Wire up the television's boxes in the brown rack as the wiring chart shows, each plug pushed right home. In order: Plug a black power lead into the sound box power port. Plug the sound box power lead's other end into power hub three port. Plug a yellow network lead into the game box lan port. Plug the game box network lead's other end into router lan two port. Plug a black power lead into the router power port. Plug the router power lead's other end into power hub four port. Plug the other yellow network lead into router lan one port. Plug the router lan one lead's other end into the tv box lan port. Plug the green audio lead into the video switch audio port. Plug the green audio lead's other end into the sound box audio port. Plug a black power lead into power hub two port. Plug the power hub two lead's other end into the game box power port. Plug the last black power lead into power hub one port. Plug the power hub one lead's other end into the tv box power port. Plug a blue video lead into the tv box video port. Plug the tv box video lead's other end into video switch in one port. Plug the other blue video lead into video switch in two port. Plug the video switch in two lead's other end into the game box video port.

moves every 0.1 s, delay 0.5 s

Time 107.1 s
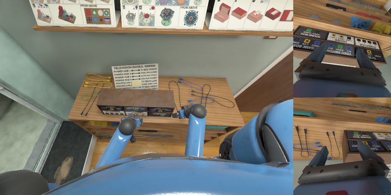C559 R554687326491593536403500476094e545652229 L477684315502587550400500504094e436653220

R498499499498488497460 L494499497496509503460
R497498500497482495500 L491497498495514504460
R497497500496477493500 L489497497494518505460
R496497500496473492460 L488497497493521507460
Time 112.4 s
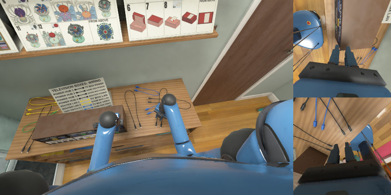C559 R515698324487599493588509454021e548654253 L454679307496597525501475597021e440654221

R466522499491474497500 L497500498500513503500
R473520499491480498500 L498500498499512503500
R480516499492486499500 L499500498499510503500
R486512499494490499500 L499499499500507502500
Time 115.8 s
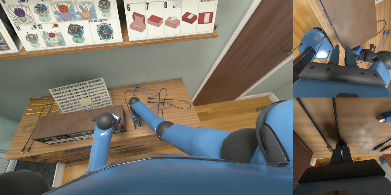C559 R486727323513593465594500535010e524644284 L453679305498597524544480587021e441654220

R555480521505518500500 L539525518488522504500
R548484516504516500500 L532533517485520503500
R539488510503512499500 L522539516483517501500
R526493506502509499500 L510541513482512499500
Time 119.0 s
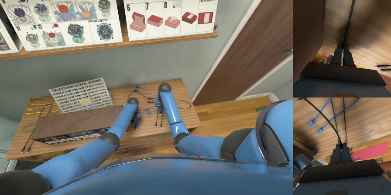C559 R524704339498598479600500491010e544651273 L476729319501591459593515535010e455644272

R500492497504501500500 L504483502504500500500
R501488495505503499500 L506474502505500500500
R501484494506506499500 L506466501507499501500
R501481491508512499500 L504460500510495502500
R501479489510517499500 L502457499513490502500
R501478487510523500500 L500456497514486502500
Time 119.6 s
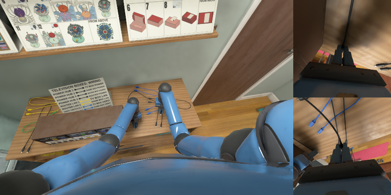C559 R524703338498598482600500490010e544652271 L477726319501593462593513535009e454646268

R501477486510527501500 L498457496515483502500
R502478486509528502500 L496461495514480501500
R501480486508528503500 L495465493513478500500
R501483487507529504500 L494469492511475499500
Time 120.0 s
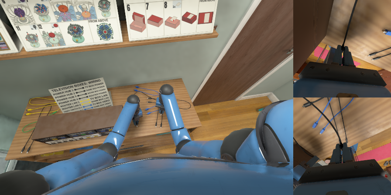C559 R525695335498600494596501474010e546653262 L478709320501597477589509544009e452650257

R501484487506529505500 L494473491509473498500
R500486488504528505500 L493478490508471498500
R499488489503527505500 L493481490507470497500
R499490490502526505500 L493485491505471496500
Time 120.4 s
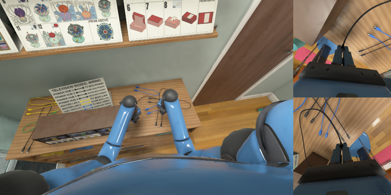C559 R525685329495599510577510437010e549654251 L477691317503600499573498569009e448653245

R499491491502525506500 L493488491504471495500
R499493491502524506500 L493490492503470495500
R499494492501524506500 L493491492503471494500
R499494493501524506500 L493493492503471494500
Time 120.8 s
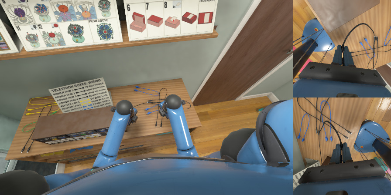C559 R525679323495598520543520412010e552654243 L474681313504599514537486592009e445654236

R499495492501524506500 L493493492503470494500
R499495492501524506500 L493494492502471494500
R499495494500524507500 L493494492502471493500
R499496494500524508500 L493495493502471493500
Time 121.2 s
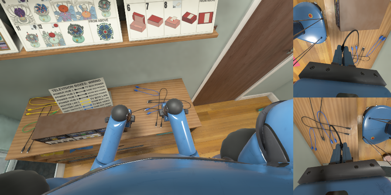C559 R525675319494597524505525403010e554653238 L471676309504598521492479597009e442654230

R499497494500525508500 L493496493502471493500
R498497495500525508500 L493496493502471493500
R498498495500525508500 L492497493502470493500
R499498495500526508500 L492497494502470493500
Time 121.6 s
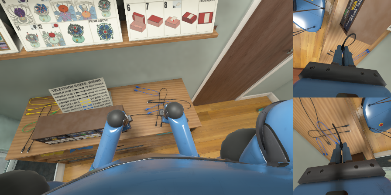C559 R525673316495596528468525409010e556653234 L468673306503596527449479583009e440654224

R499498495500526508500 L492498494502471493500
R499499496500525509500 L492499494502472493500
R499500496500525509500 L492499494502473493500
R499500496500522508500 L493499495502476494500
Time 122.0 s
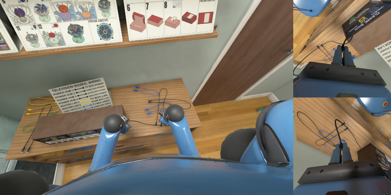C559 R524672314494595530433519428010e558652232 L465672303500595531416484551009e438653219

R498499497500519506500 L494499496502479495500
R499499498500515505500 L496500497501483496500
R500500499500510504500 L497500498501488496500
R500500500500505502500 L498499499501494498500
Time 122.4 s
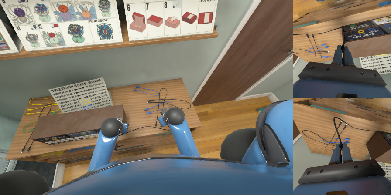C559 R524672312494594533409508459010e560651229 L461671300497594533401493511009e436653215

R500500500500502501500
hold
hold
L500500500
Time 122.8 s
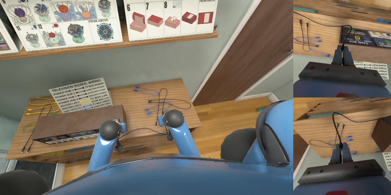C559 R523672311494594534402500481010e561651228 L459671299495594534401500484009e435652213

hold
hold
hold
hold
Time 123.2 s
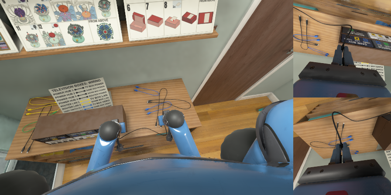C559 R523672311494594534401500483010e561651228 L459671299494594534401500483009e435652213

B499502500
B498507500
B497513500
B496519500
B494525500
B493530500
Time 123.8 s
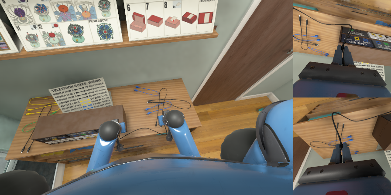C559 R523672311494594534402500483010e561651227 L459671299494594534401500483009e435652212

B492534500
R499499499 B491538500
B490542500
B489545500
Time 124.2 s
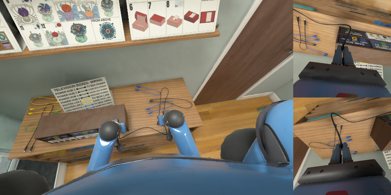C559 R523672311493594534402499483010e559651226 L458671299494594534401500483009e433652212

B488547500
B488549500
B488550500
B488550500
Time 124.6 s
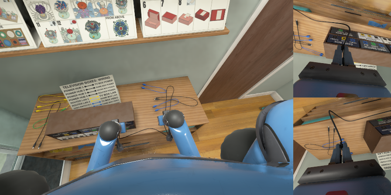C559 R523672311494594534402499483010e559651226 L459671299494594534401500483009e432652211

B488550500
B488549500
B488547500
B489544500
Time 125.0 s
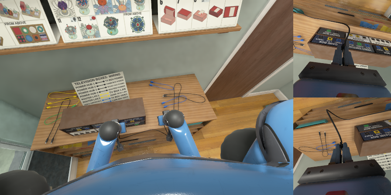C559 R523671311494594534402500483010e559651227 L459671299494594534401500483009e432652212

B490541500
B491537500
B492533500
B494528500
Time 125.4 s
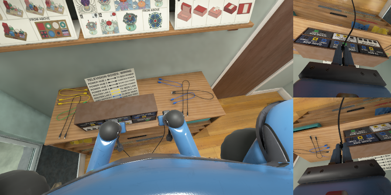C559 R523672311494594534401500483010e559651226 L459671299494594534401500483009e433652211

B495523500
B495518500
B497512500
B499506500
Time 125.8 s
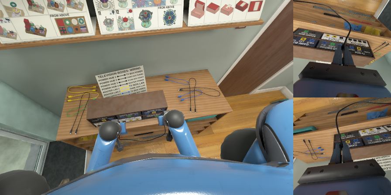C559 R523671311494594534401500483010e560651227 L459671299495594534401500483009e434652212

hold
hold
hold
hold
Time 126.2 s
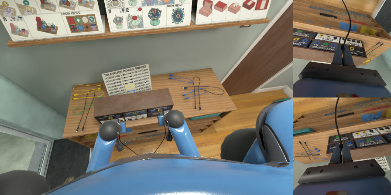C559 R523671311494594534401500483010e562651228 L459671299495594534401501483009e435652212

hold
hold
hold
hold
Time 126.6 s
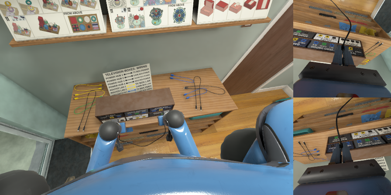C559 R523672311494594534402500483010e561651227 L459671299494594534401500483009e435652212

hold
R499509502 L497509502
R497519503501500500500 L492519504501500500500
R497529503502500500500 L487529504502500501500
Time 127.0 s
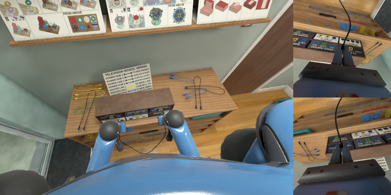C559 R523671311494594534402500483010e562651228 L459671299494594534401500483009e435652213

R496537504502500500500 L484537503502500501500
R497544504502500500500 L482545503502500500500
R498549505503500501500 L482550504503500500500
R498552509 L483552507
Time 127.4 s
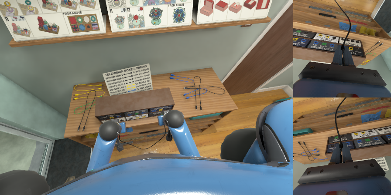C559 R522674311494594534401500483010e562650226 L458674299494594534401500483009e435652210

R499552513 L484551511
R499548520501500500500 L486548518501500500500
R498543526 L488543524
R497533529 L490533528
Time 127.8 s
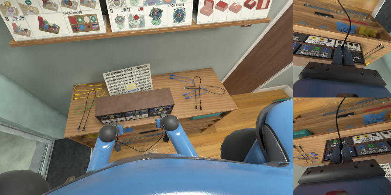C559 R521692314494593537401500483010e565649223 L451691301494593537401500483009e436649202

R497523529 L492523528
R497514525 L494514524
R498508519 L496508519
R499503510 L498503510
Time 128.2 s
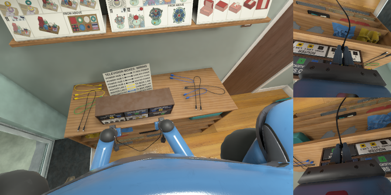C559 R521714321494592539401500483010e560651229 L444713307494592538401501483009e441651207

hold
hold
hold
hold
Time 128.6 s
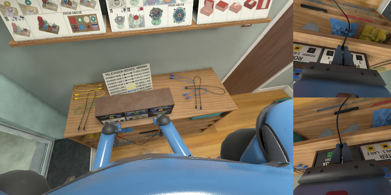C559 R519723332493592539401500483010e554653238 L441723318494592538401500483009e443653218

hold
hold
hold
L500500500
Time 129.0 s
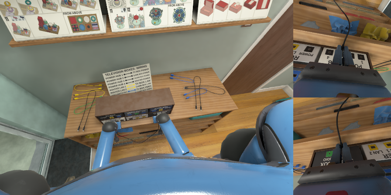C559 R519724334493592539401500483010e554654239 L441723320494592539401500483009e443654219

L500500502500499501500
L500500505
L500500505
L500500505
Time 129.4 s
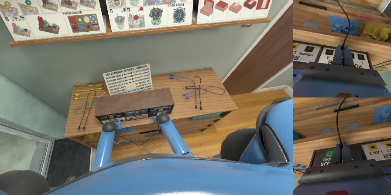C559 R519724334493592539401500483010e554654239 L441723320494592538401500483009e443654219

L499499505
L499499505
L499499506
L499499507
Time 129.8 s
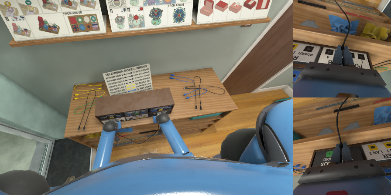C559 R519724334493592539401500483010e554654239 L441723322493592538402500482009e442654221

L499499508
L498499509
hold
hold
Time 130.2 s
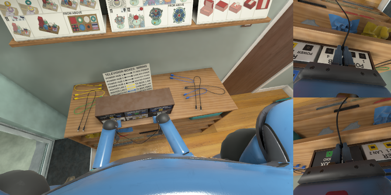C559 R519724334493592539401500483010e554654239 L441723323493592538402500482009e442654223

hold
hold
R499500502
R500501505499500500500
